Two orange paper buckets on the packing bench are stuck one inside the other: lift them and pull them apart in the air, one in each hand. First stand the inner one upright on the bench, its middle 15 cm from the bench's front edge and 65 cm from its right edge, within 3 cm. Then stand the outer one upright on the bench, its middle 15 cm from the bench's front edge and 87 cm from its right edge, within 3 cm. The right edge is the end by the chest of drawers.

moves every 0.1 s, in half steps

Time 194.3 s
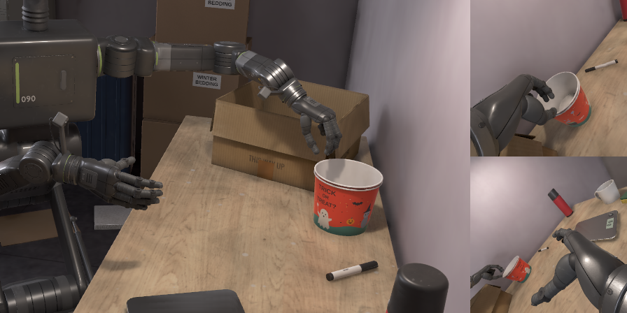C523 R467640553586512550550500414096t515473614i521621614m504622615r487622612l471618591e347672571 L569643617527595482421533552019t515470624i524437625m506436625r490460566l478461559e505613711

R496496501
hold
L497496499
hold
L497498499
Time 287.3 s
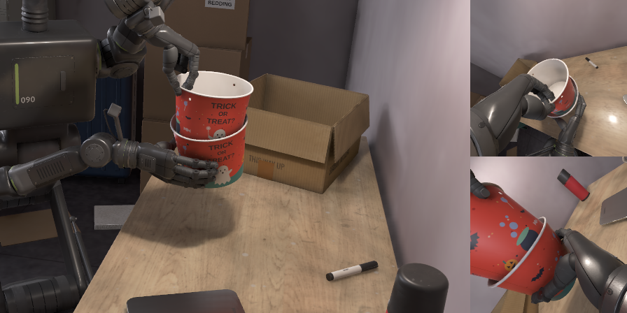C523 R493633574585496553553510416096t515476615i521623614m504622616r487622612l472618591e368666574 L482595563507600498414505450000t516459623i525449625m506451624r490457556l478459551e459555629

Ri500497502m500494504r500495504l500496503
hold
Rm500499500r500494504l500496503
Rt500515506i499492503m500498499l500497503 Li495513494m498514491
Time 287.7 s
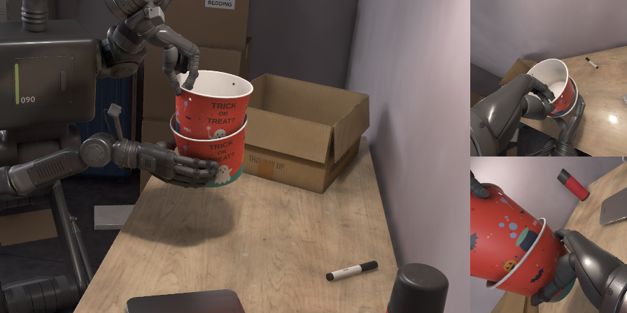C523 R493633574585496553553511416096t515473614i521621615m504619618r488616617l472614594e369666574 L482595563507600499414505450000t516459623i525449625m506451624r490457556l478459551e459555629

Rt501528510i499486505m500495500
Rt501536510i499482506m500491502r500494502
Rr500493502 Li495515493m498515491
Rt502530508i500481507m500490503r500492503l500499501
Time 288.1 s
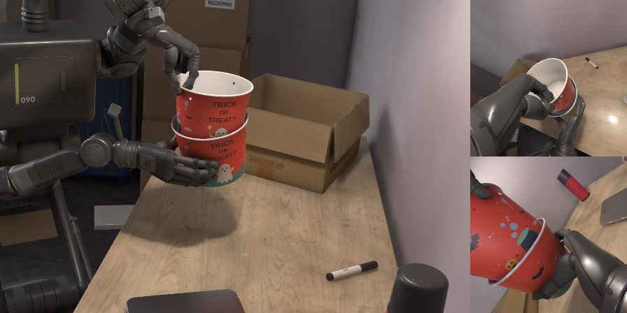C523 R493633574585496553553510416096t514480618i521619616m504618617r487615617l472612597e368666574 L482595563507600498414506450000t516459623i523448625m507450624r490457556l478459551e459555629

Li496516492
Rt502529507i500481507m500490503r500494502l500499501 Lt500472486i498519490
Rt502529506r500494502l500498501 Li498518491m499514492
Li496513494
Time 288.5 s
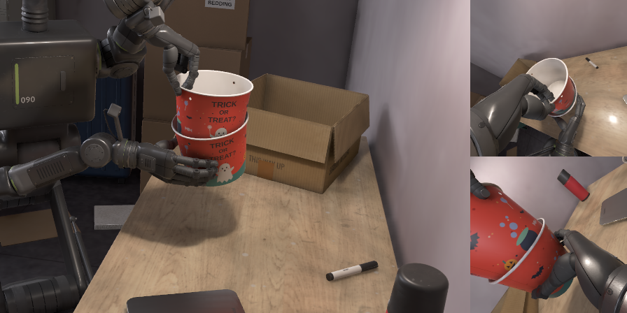C523 R493633574585496553553510416096t516481619i521617617m504616618r487613618l472610598e368666574 L482595563507600499414506450000t516459624i523449625m506451624r490457556l478459551e459555629

Li496514493
Rt500530506
R499498503 L496496501
R499500503 Lt499472486i497517492
R499504503
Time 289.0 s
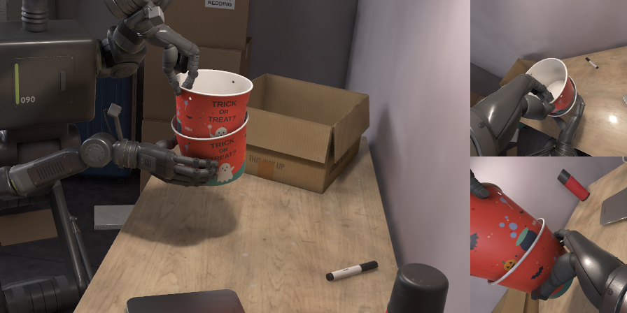C523 R493633574585496553553510416096t516480619i521617617m504615619r487612618l472610598e369666574 L482595563507600499414506450000t515459623i522449625m505450625r490457556l478459551e459555629

R499506503 L498494501
R498506501t498530506 L498492501
R497508502
R497510502 L497492502t499472486i496516492
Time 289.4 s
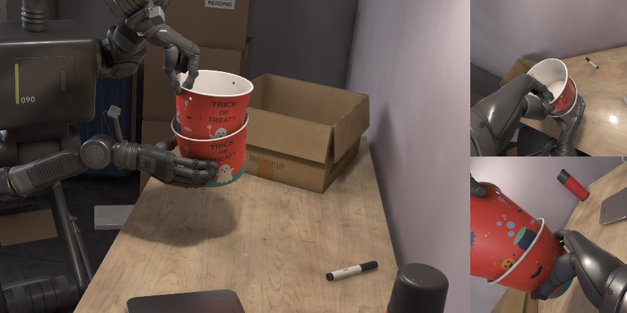C523 R493634574585496553553510416096t517480619i522617617m504615619r488612618l472610598e368667574 L482595563507600499414506450000t515459623i523449625m506450625r490457556l478459551e459555629

L497490502
R499506503t496530506i499481506m500490503l500500501 Li496515493
Lt499471485i495511494m499513492
hold
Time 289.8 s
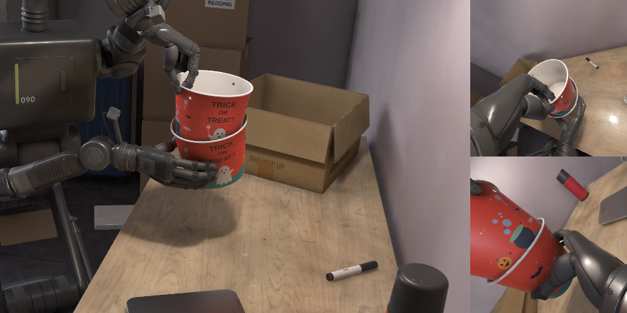C523 R493635574585496553553510416096t517480619i522617617m505615619r488612618l472610598e368667574 L482594563507600499414505449000t515460624i526449625m506451625r490457556l478459551e459555629

Rr501494502l500499501
Li495513494
R497504502 L498496501
R497506502
R497512502 L498498501498502501500t499472486i495514493m498514491
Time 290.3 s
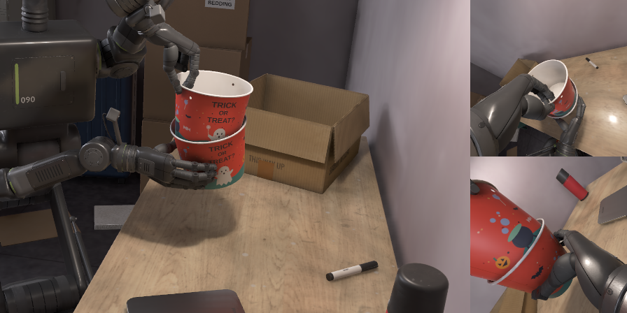C523 R493635574585496553553510416096t515480619i522616618m505615620r488611619l472609599e367667574 L482594563507600499414505450000t515459623i525448625m507450625r490457556l478459551e459555629

R497516502 L498498501497502502500
R497520502 L499500503497500502500
R495522503 L501500504498500504500
R494524502t496530506i499481507m499490503r500494502l500499500 L501500504498500504500
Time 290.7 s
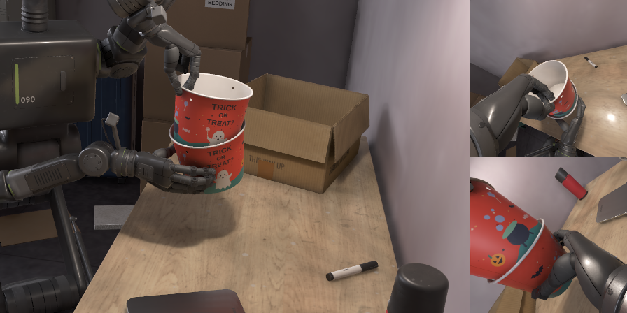C523 R492639574585496553553510416096t516483620i522614618m505613620r488610619l472609599e366668575 L482595563505600497413503450000t515459623i524448625m506451624r490457556l478459551e461555630

R494524502t497529504m499490502r500494502l500498501 L501500502498500504500i495515493m499513492
R494518502t501515501i500488504r499502500l500498501 L499504503498500504500
R494518502t502509502i500489504m500494503r499493502l500495503 L499504503498500504500
R496518501t502504503i500490504m500493504r499494502l500493505 L501504504496500505500i497517491m500514493
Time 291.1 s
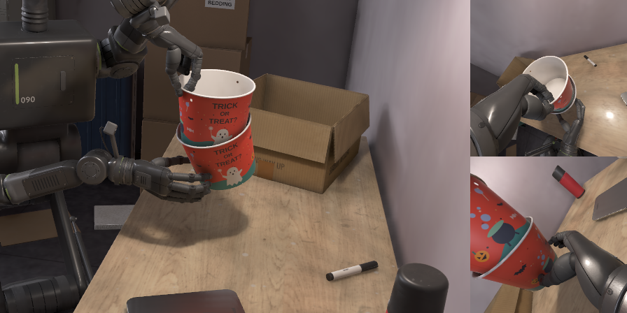C523 R491644574585496553553511416075t513510625i521598625m504603623r488606621l472606601e364670575 L483596563504600496413501450000t513459623i521448625m504449624r490457556l478459551e462555631

R496520501t502507500i499485501m500486502r500495501l500489506 L502504503
R496520501t502500499i499492500m500490501l501487506 L502504503496500505500
R494520502t502496499i500497499m500495500 L501504502t502471486i496515493m499515492
R494520502t501497499i500500499m500497500l500492503 L499504503496502505500
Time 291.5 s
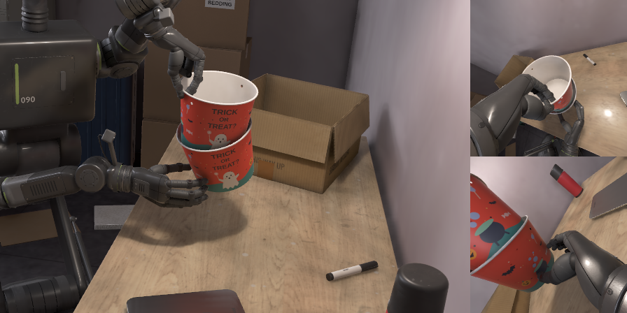C523 R490648573585496553553511416063t515512625i520588626m504591625r488601622l473592608e362671576 L484597564501600495413499450000t513460623i524450624m506449625r490457556l478459551e464555632

R494520502t500500499i500497499m500496499l500494501 L499504503496502505500i496513494
R494518502m500496500 L502504503496500505500i495510495m498515491
R494520502t500503500i500496500m500496500l500496500 L502504503496500505500t503470485i494508496
R494518499t500505500i500495500m500496500l500496500 L501504504496500505500
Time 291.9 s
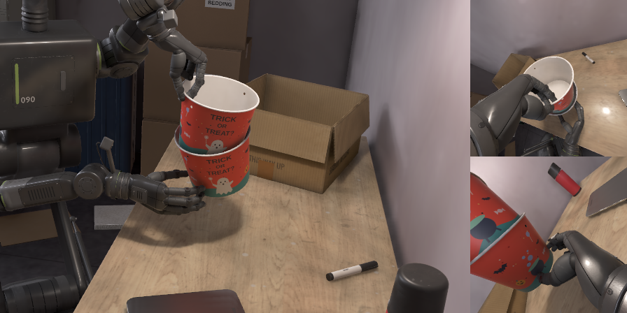C523 R489653573585496553553511416060t515511624i520586625m504587625r488601622l473586609e360673576 L484599564499600493413496450000t513460624i526451624m507450624r490457556l478459551e466555633

R494516499m500496500l500496500 L499502503i495511495
R496510501t500504499i500495500m500497500l500497500 Lt504471485i495513493m498516491
Rt500504499i500495500m500497500l500497500 L498498501
Rt500504499i500495500m500496500l500497500 Li496514492
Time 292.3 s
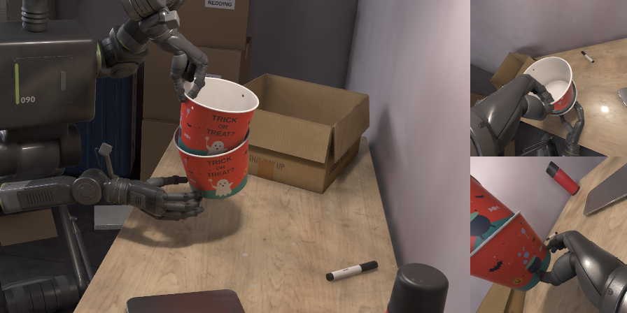C523 R489656573585496553553511416050t515516624i520581625m504582625r488601622l473581609e359673577 L485599564498600492413494450000t512460623i517450624m506450624r490457556l478459551e466555634

Rt500505500i500496500m500496500l500496500 Li500520489m499514492
Ri500496500 L498498501499500503500i500519490
Li496513494
Rm500499500
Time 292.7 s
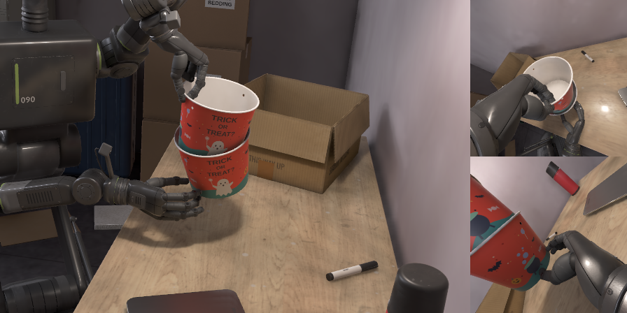C523 R489656573585496553553511416043t515520624i520578625m504579625r488601622l473577609e359673577 L485599564497600493413494450000t513460624i523451624m506450624r490457556l478459551e467555634

Ri501499500r500499500 L497498502499500498500
Rt500498500i501500500r500493501l500501500 L496496501503500493500t504469485i495508496m498515492
Rt500495500i501502500m500501500r500486501l500503500 L493496500507500486500
Rt500493500r500484501l500505500 L492498498512498478500
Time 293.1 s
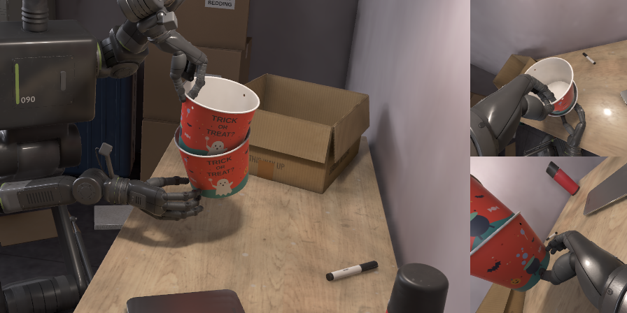C523 R489655573585496553553511416044t515519624i521578625m504578625r488594623l473578609e359673577 L485599564502600495413499450000t513460623i524450624m507450625r490457556l478459551e465555633

Ri500502500r500487499 L491498497515498471500i496513494m498516491
Rm500501500r500492499 L491498497518498469500i496514493
L492498498520498468500
L494500499516498470500t505470485i494508496m499516491
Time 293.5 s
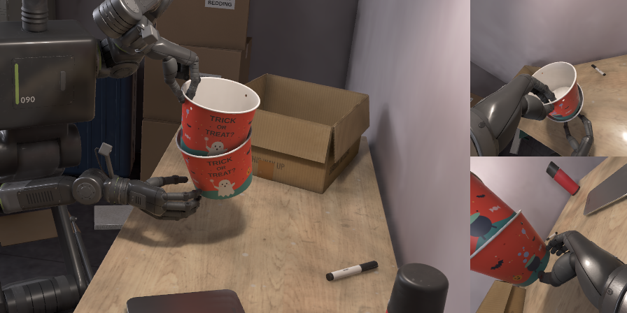C523 R489655573585496553553511416050t515514624i521580625m504579625r488581622l473582609e359673577 L484599564522597508416523451000t513459623i525451624m506449625r490457556l478459551e457556626

R496498501 L494498499514498474500i495510495
R488496496 L496498501509500482500
R475494490 L497500502507500488500i496514493m499515491e482502491
R459494482 L497502507501504494500
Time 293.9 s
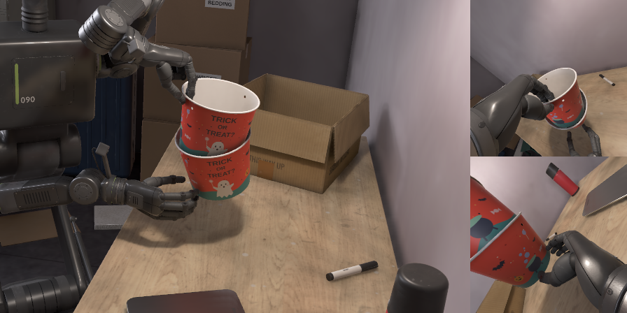C523 R487655572585496553553511416050t515514624i521580625m504580625r488580622l473582609e357673576 L484599564536592515421538452000t513459623i523450624m506449626r490457556l478459551e452558623

R447492478 L499504510498508497500t507472486i496515492m499516490
R436492473 L500506514497512499500i500519490m498517489
R434490472 L501508516497516499500
R439492473e442494478 L501512519497520499500t505471485i496514493
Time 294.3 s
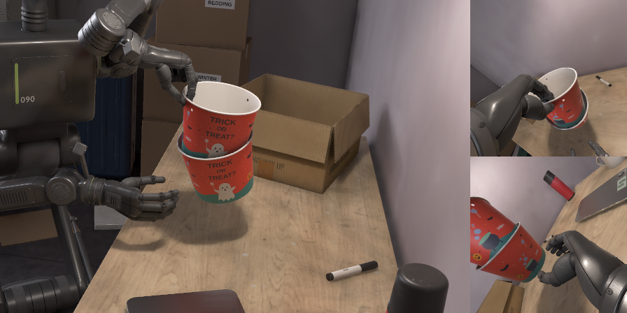C523 R475654566585496553553511416050t515514624i521580625m504580625r488580622l473582609e345672570 L484601566538592511418539458000t514459623i523450624m506449626r490457556l478459551e454554627

R450492478e453494483 L502512521496522498500
R464494485e464492485 L504514524496524498500i496513493m499516490e535484542
R477494491e475490488 L504516524494526499500t507471485i494509495e548492543
R489496498e488494493 L504516524496526501500e552498542
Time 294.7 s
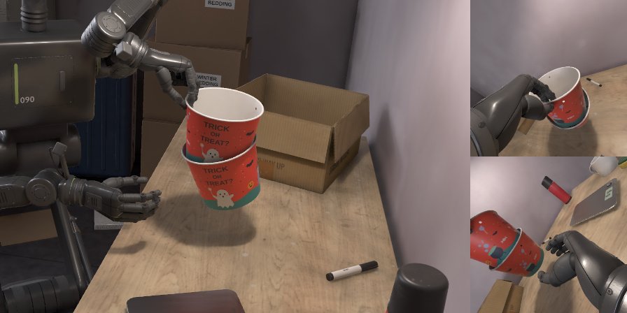C523 R467653563585496553553511416050t515514624i521580625m504580625r488580622l473582609e338671568 L485605570540592501412539472000t513459623i526451624m507448626r490457556l478459551e461550636

Re495498496 L504516524496526501500m498519488e544496541
L504516524496524498500t507473486i496515493
L502516525496524498500i496517492
R498498501 L502514525496524498500t507474487i497519491
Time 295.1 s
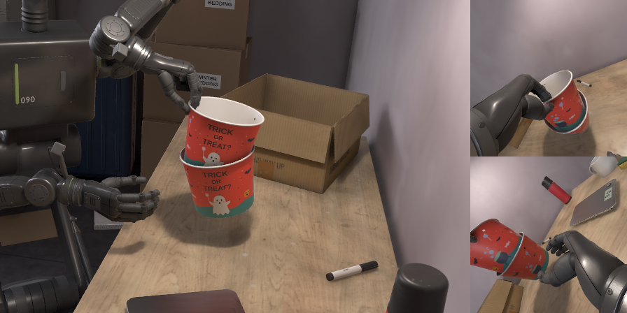C523 R466653562585496553553511416050t515514624i521580625m504580625r488580622l473582609e337671567 L486608574540591491409539487000t514458623i518448625m506450625r490457556l478459551e469549645

L504516524494526499500t506474487i500522489m499516490
L504516524494526499500i497519490e546512544
L504516524496524501500t504473486i496516491m499516489e557524539
L504518524497524499500e561532538
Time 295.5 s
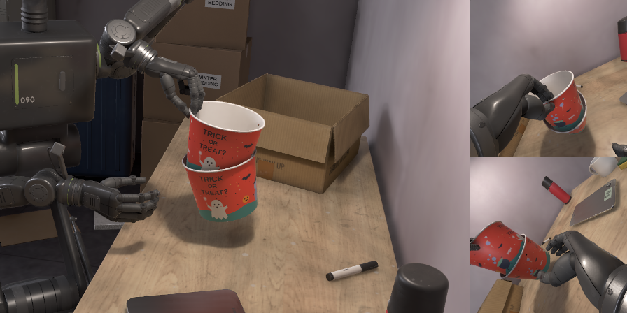C523 R466653562585496553553511416050t515514624i521580625m504580625r488580622l473582609e337671567 L487612578538590481408539502000t515458623i523449625m506450625r490457556l478459551e478551654

L503516522496526498500e555532540
L503516522496524498500e549532542
L502512521494522499500i496518491m499516490e544532541
L502512518496520498500e539532537
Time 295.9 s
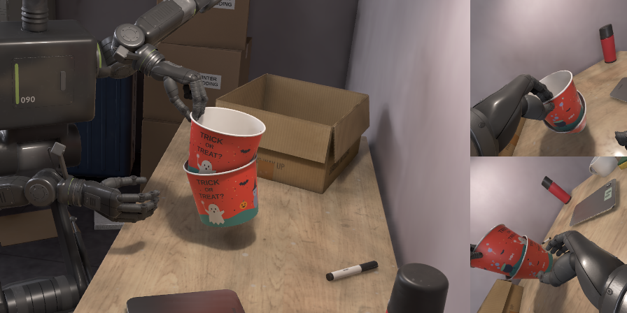C523 R466653562585496553553511416050t515514624i521580625m504580625r488580622l473582609e337671567 L488616582535589472410540516000t515458623i523448625m506450625r490457556l478459551e488558662

L502508513497516499500e532526529
L499506510497510499500i495514493m498517488e520518520
L497502507497508499500
L498502504
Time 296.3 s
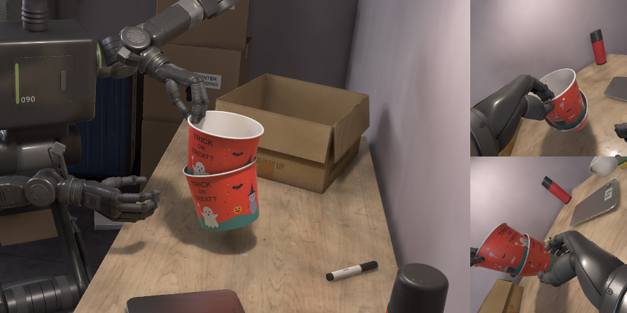C523 R466653563585496553553511416050t515514624i521580625m504580625r488580622l473582609e337671567 L488618584533589467412541524000t515458623i525449624m507449625r490457556l478459551e493562667

hold
hold
hold
hold
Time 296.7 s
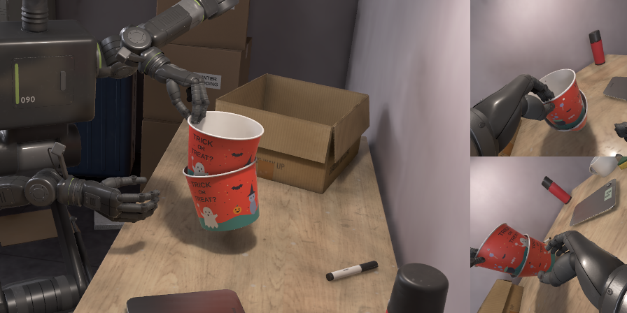C523 R466653562585496553553511416050t515514624i521580625m504580625r488580622l473582609e337671567 L488618584533589467412541524000t515458623i525449624m507449625r490457556l478459551e493562667

hold
Lt504473487m498518488
hold
hold
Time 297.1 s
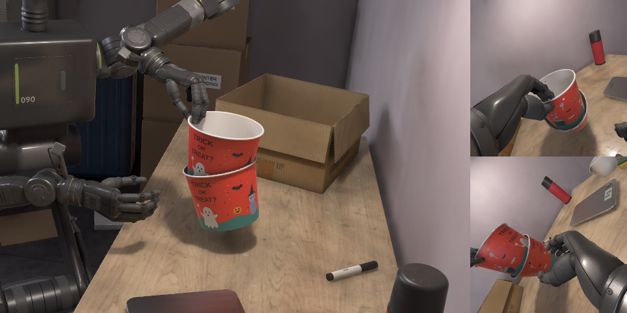C523 R466653563585496553553511416050t515514624i521580625m504580625r488580622l473582609e337671567 L488618584533589467412541524000t515458623i525449624m506449625r490457556l478459551e493562667

hold
hold
hold
hold
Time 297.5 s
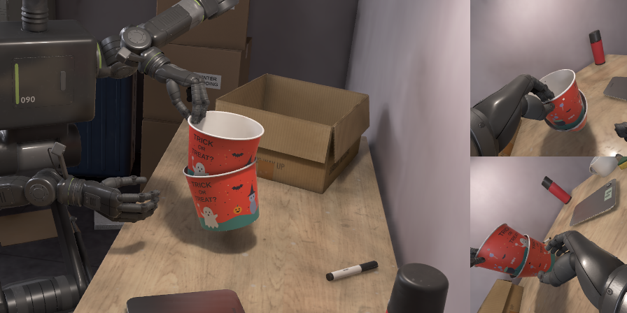C523 R466653563585496553553511416050t515514624i521580625m504580625r488580622l473582609e337671567 L488618584533589467412541524000t515459623i525449624m506449625r490457556l478459551e493562667

hold
hold
Ri500501500
Rt500494501i501507501m500504501r500495498l500499500
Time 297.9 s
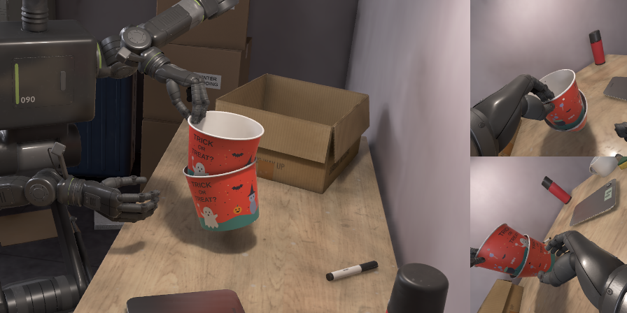C523 R466653563585496553553511416051t515514624i521580625m504580625r488580622l473582609e337671567 L488618584533589467412541524000t515459623i525449624m506449625r490457556l478459551e493562667

Rt500485501i501516501m501512501r500480489l502485499
Rt500478500i502519500m502521501r502462468l505464485
Rt500480498i502516498m502522499r502466454l506458463
Rt500487498i502511498r502481460l504473454
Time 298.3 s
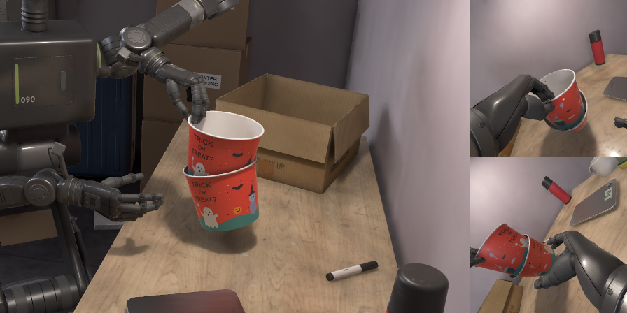C523 R466653563585496553553511416091t515493624i523599626m506599626r489544592l478547594e337671567 L488618584533589467412541524000t515459623i525449624m506449625r490457556l478459551e493562667

Rl501492466
Ri500503499
Rm500501500r500500498l500501497
Rr500500498l501500498
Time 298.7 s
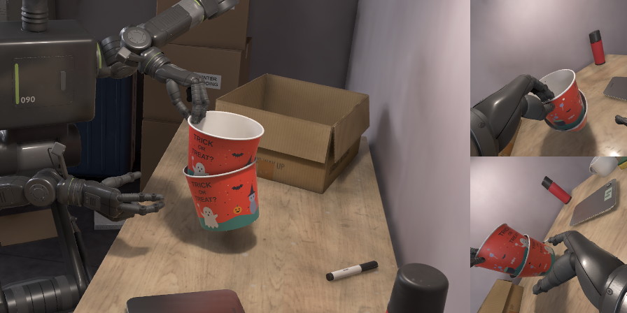C523 R466653563585496553553511416096t515488623i524603625m506606625r490540570l478539561e337671567 L488618584533589467412541524000t515459623i525449624m506449625r490457556l478459551e493562667

Rr500500498 Li494515493
Rr500500498
Rr500500498
Li493512494
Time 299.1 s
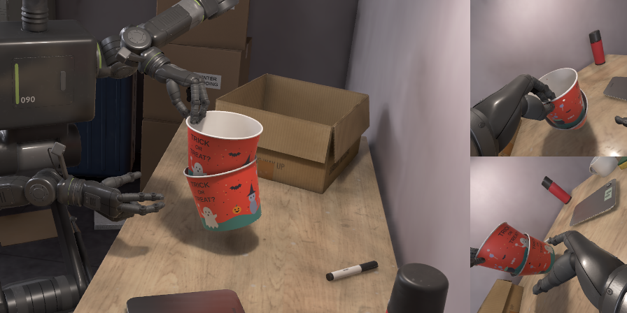C523 R466653563585496553553511416096t515488623i523601626m506606625r490540568l479539559e337671567 L488618584533589467412541524000t515459623i527451624m506449625r490457556l478459551e493562667

hold
Rr500501499
Lt506472486i493513493
hold
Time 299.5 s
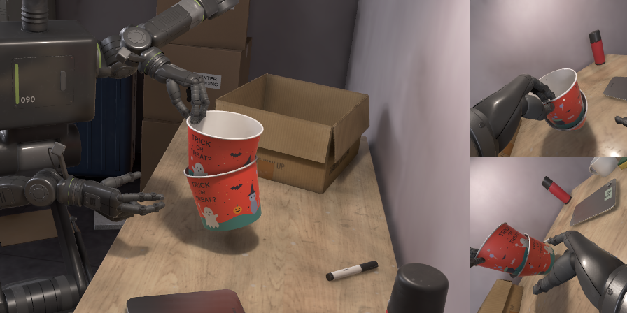C523 R466653563585496553553511416096t515488623i523601626m506606625r490540566l479539559e337671567 L488618584533589467412541524000t514459623i526450624m506449625r490457556l478459551e493562667

hold
hold
Lt507472486i493514492
hold
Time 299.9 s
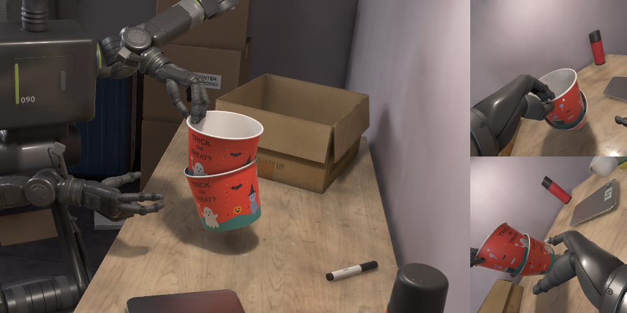C523 R466653563585496553553511416096t515488623i523601626m506606625r490540566l479539559e337671567 L488618584533589467412541524000t514459623i526450624m506449625r490457556l478459551e493562667

hold
Li494516492
hold
hold
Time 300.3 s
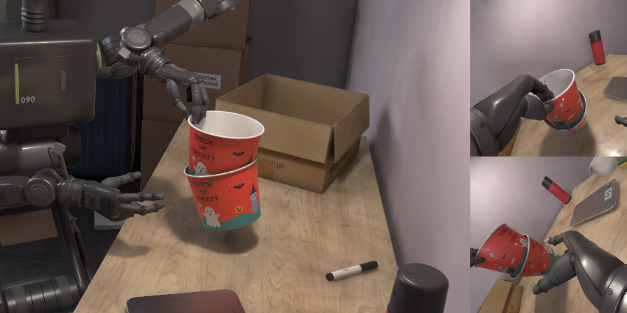C523 R466653563585496553553511416096t515488623i523601626m506606625r490540566l479539559e337671567 L488618584533589467412541524000t515458623i524449625m506449625r490457556l478459551e493562667

Lt507473487i495518491
hold
hold
hold
